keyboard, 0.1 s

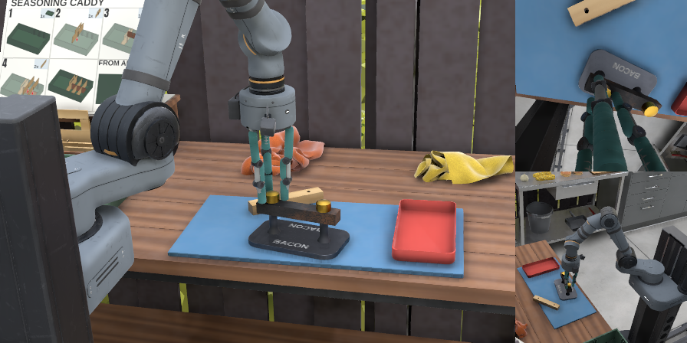R -3 569 1305, 0 100 0, 75 0 67, 34. Camera 674, -2 37 93, 100 5 0

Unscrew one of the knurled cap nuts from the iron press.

> e13
